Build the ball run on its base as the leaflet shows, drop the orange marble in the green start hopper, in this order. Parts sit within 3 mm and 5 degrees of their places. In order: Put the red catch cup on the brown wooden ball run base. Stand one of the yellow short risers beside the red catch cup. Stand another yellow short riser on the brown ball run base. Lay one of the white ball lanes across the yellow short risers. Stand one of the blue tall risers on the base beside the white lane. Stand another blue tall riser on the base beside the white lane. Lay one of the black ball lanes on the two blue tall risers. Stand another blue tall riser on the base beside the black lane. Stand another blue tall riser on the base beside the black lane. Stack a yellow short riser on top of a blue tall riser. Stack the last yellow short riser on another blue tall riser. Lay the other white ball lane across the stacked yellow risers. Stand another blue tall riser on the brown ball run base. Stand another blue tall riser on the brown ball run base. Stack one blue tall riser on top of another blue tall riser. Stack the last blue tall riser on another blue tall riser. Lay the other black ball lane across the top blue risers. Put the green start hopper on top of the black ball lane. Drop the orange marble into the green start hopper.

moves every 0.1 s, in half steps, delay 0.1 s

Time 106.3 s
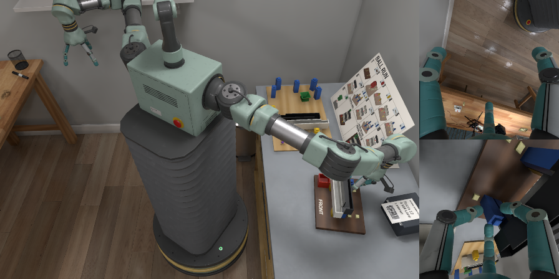C550 R616774417466594507407466515038t500478646i527515646m476514646e576694385 L340724566500600500581500442142t500582647i571459647m429459647e402674596

R512454496i495498501
R522420499t500499500
R529394506i498499500
R514404537498500501500
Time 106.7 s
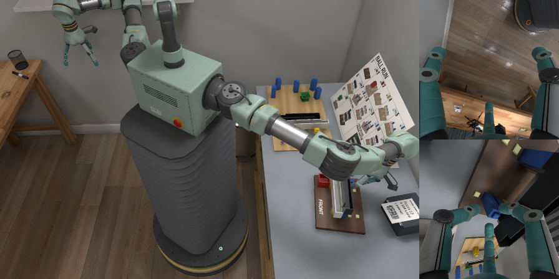C550 R618768417466594507407466515036t500475646i523513647m477513646e576693385 L340724566500600500581500442142t500582647i571459647m429459647e402674596

R488434578500500503500
R462468611499500506500
R449488626500500507500
R443498628
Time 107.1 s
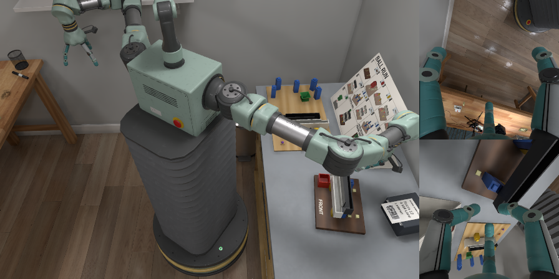C550 R617755431465593507408464515036t500474646i522513647m477513646e579690389 L340724566500600500581500442142t500582647i571459647m429459647e402674596

R441504627502500506500
R441504627502500506500
R443504628
R443504628501500504500
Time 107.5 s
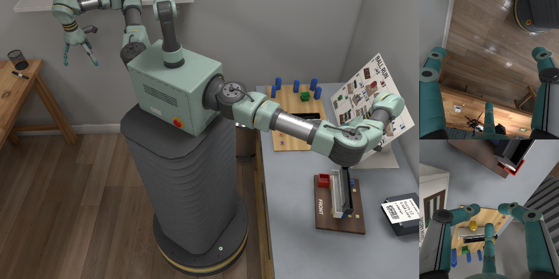C550 R608756450462592507409462515036t500474646i522513647m477513646e583689395 L340724566500600500581500442142t500582647i571459647m429459647e402674596

R443504628502500506500e542484581 Le503502500
R443504628502500506500
R445502629502502506500
R444502627
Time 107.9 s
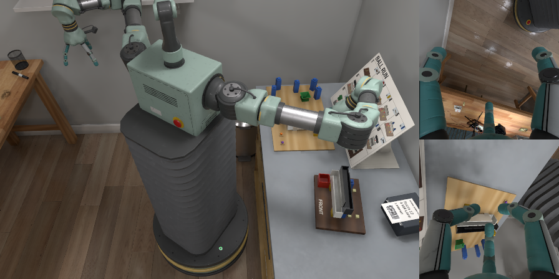C550 R598757473459591507410459514036t500474646i522513647m477513646e590687409 L340724566500600500581500442142t500582647i571459647m429459647e402674596

R444502627502500506500
R443504628
R443504628502500506500
R443504628
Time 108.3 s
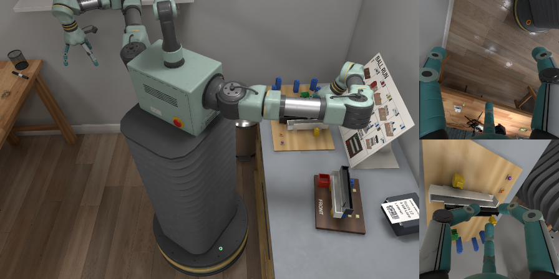C550 R589758496456590507412456514036t500474646i522513647m477513646e596686427 L340724566500600500581500442142t500582647i571459647m429459647e401674596

R444504627502500506500e508508620
R444504627e499506624
R444504627502500506500
R444504627
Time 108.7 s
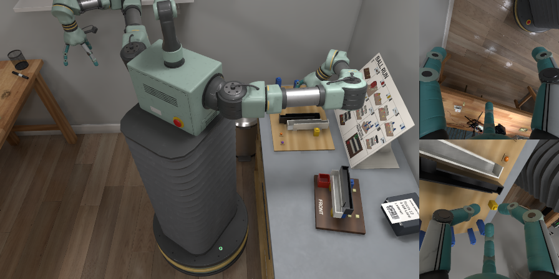C550 R579759519453588507413453514036t500474646i522513647m477513646e597687447 L340724566500600500581500442142t500582647i571459647m429459647e401674596

R444504627502502506500
R443502626
R445504622504500505500
R456512599502500503500
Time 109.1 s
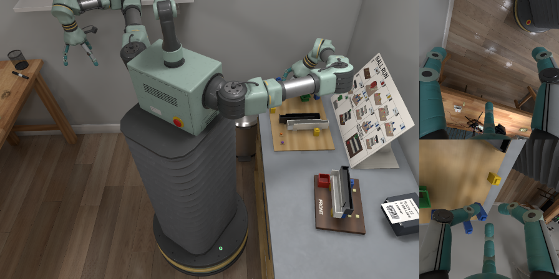C550 R569760542451587508415450514036t500474646i522513647m477513646e594690469 L340724566500600500581500442142t500582647i571459647m429459647e401674596

R469524567
R485526533
hold
R498504501
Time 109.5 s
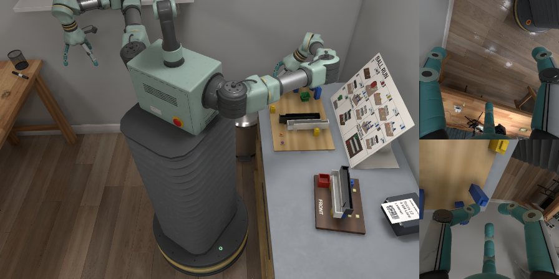C550 R563763556449586508415449514036t500474646i522513647m477513646e588694483 L340724567500600500581500442142t500582647i571459647m429459647e401674596

hold
hold
hold
hold
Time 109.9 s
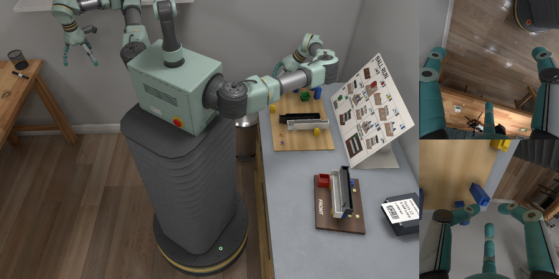C550 R563764557449586508415449514036t500474646i522513647m477513646e588694484 L340724566500600500581500442142t500582647i571459647m429459647e401674596

R501498494
hold
R502498493
hold
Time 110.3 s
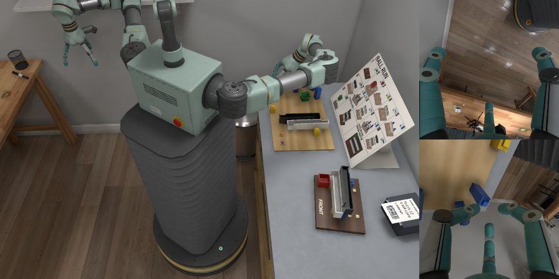C550 R563764557449586508415449514036t500474646i522513647m477513646e588694484 L340724566500600500581500442142t500582647i571459647m429459647e401674596

hold
hold
R500512497
R500528497
R499546496
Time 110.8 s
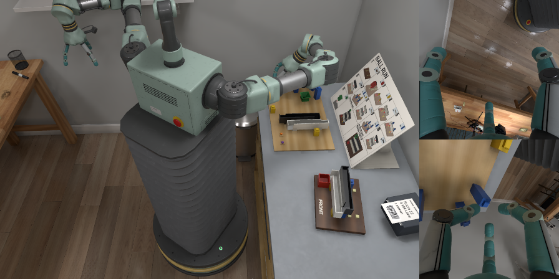C550 R563766557449586508415449514036t500474646i522513647m477513646e588696484 L340724566500600500581500442142t500582647i571459647m429459647e401674596

R499552496
R498550497
R499538498
R500522497
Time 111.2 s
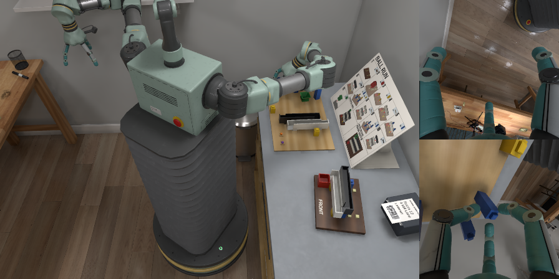C550 R563775557449586508415449514036t500474646i522513647m477513646e587700485 L340724566500600500581500442142t500582647i571459647m429459647e401674596

hold
hold
hold
Rt500504501i496498500m503498501
Ri495497500
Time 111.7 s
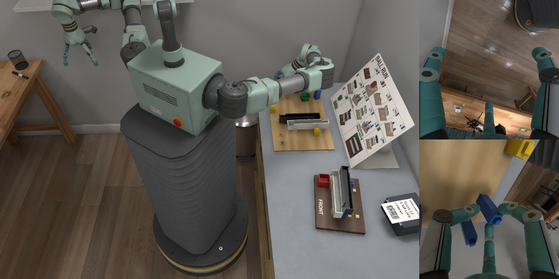C550 R563777557449586508415449514036t500474646i522513647m478513646e586702485 L340724566500600500581500442142t500582647i571459647m429459647e401674596

Rt500505500m504497500
Rt500506500i495497500m505497500
Rt500506500i495497500m505497500
Rt500506500i499500500m502499500
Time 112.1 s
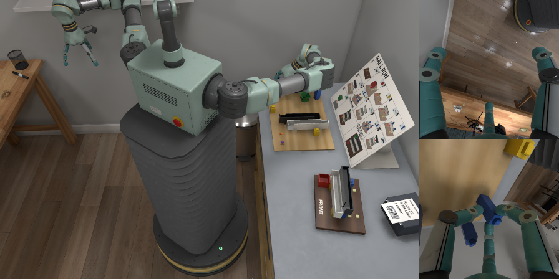C550 R563777557449586508415449514024t500481647i518510647m481511647e586702485 L340724566500600500581500442142t500582647i571459647m429459647e401674596

Rt500506499m500500499
Rt500506500
Rt500505500i499500499
Rt500505500
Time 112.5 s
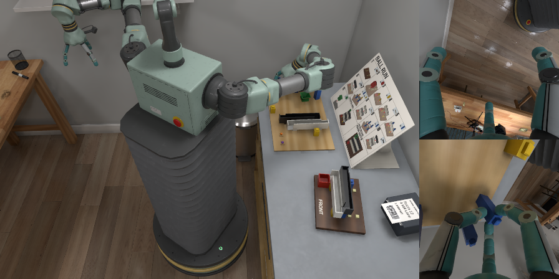C550 R563777557449586508415449514020t500488647i518510647m481510647e586702485 L340724566500600500581500442142t500582647i571459647m429459647e401674596

Rt500506500
Rt500506500
Rt500503498i495497498m505497498
Rt500506495i488493494m512494495
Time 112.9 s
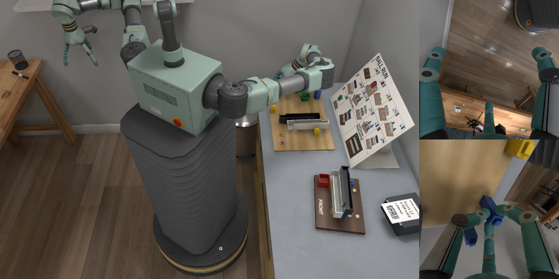C550 R563777557449586508415449514016t500494647i518510647m481511647e586702485 L340724566500600500581500442142t500582647i571459647m429459647e401674596

Rt500509493i482490490m517490491
Rt500510494
Rt500509495i483493492m516493492
hold
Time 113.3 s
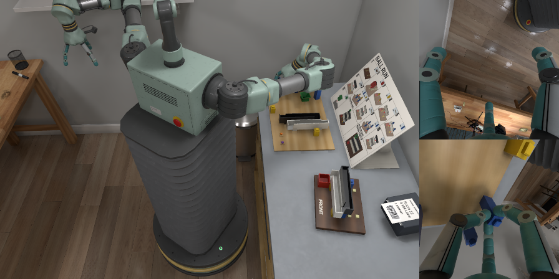C550 R563777557449586508415449514012t500495645i516507646m483508646e586702485 L340724566500600500581500442142t500582647i571459647m429459647e401674596

hold
R500472493i483494492
R504450485m517494492
R516434454
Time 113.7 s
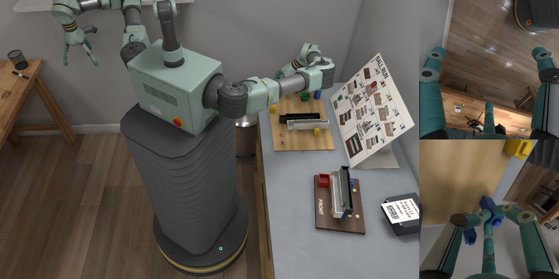C550 R563775556449586508415449514012t500495645i515508646m483508646e587701485 L340724566500600500581500442142t500582647i571459647m429459647e401674596

R528438420
R540452389499500498500
R545462375
R546468370500500497500
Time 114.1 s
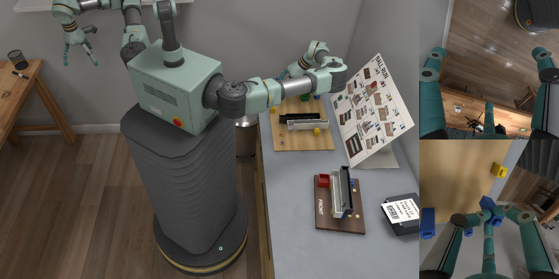C550 R568765543450586508415450514012t500495645i516508646m483509646e593694473 L340724566500600500581500442142t500582647i571459647m429459647e401674596

R546472370
R546472373500498497500t500508496i482495491
R546472373498498497500e508474388
R546470373e497476391
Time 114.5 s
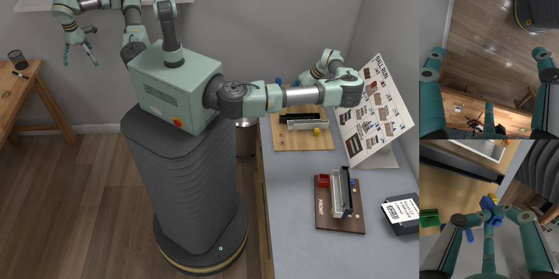C550 R576760521452587509414451514012t500495645i515508646m483509646e597690450 L340724566500600500581500442142t500582647i571459647m429459647e401674596

R545472371498500497500e492476390
R545472371t500507496m518495492
R546472373500500497500
R544470374499500498500
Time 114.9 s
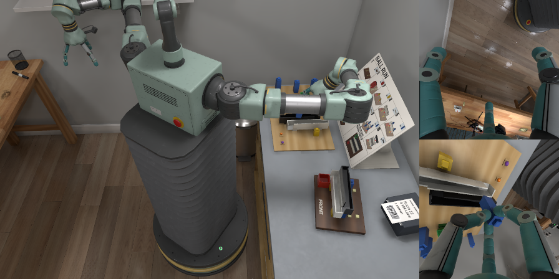C550 R584756498454588508413453514012t500495645i515508646m483509646e596686429 L340724566500600500581500442142t500582647i571459647m429459647e401674596

R544472374498500497500m518494491
R544472374498500497500
R546472373
R546472373499500496500t500506496
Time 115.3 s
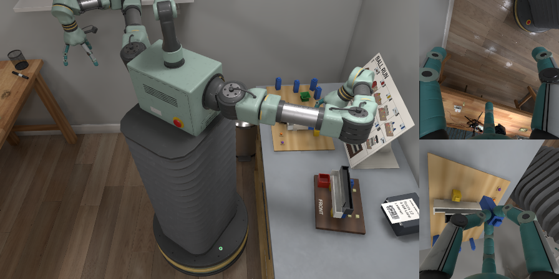C550 R593751476455589508412454515012t500495645i515508646m483509646e591686410 L340724566500600500581500441142t500582647i571459647m429459647e401674596

R546472373
R546470373m519494490
R546470373498500497500i482495491
R546470373t500506497m518495491
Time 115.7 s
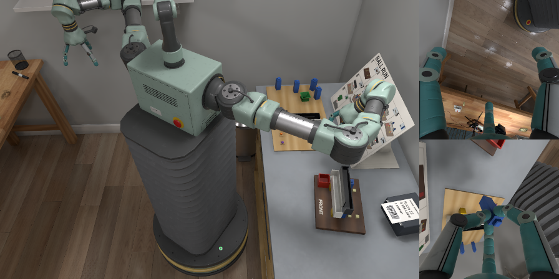C550 R601746454457590509411456515012t500495645i515508646m483509646e583689395 L340724566500600500581500442142t500582647i571459647m429459647e401674596

R546472373499500496500
R546472373
R546470373499500496500
R547470374t500505497
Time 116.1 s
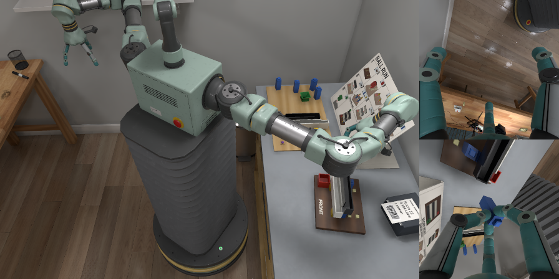C550 R609742432459591509411458515012t500495645i515508646m483509646e577690386 L340724566500600500581500442142t500582647i571459647m429459647e402674596

R547470374498498497500
R547472374498498497500i481496490
R544472374e501462502 Le503502500
R544474374498500497500e508458511 Le503504500
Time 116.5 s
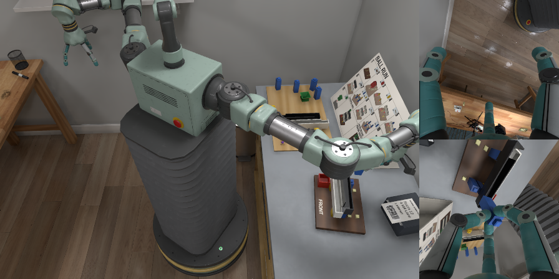C550 R617737410460591509410459515012t500495645i515508646m483509646e574687383 L340724566500600500581500442142t500582647i571459647m429459647e402674596

R540482379498500497500
R519522404
R496568436498498497500
R473606470t500504498
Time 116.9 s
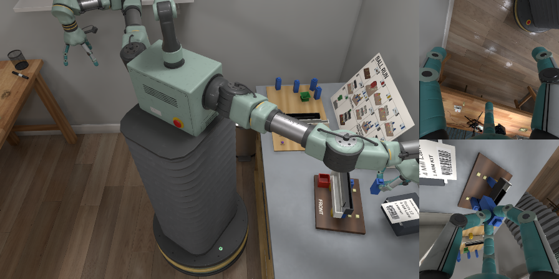C550 R623737390461592509410460515012t500495645i515508646m483509646e575682385 L340724566500600500581500442142t500582647i571459647m429459647e402675597

R461620491
R456624505m519495491
R456618507
R463598507
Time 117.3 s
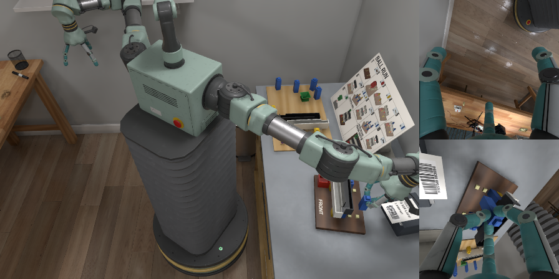C550 R616761389462592507409461515012t500495645i515508646m483509646e571688380 L340724566500600500581500442142t500582647i571459647m429459647e402675597

R471572504
R481540501
R490516500t500504498
hold
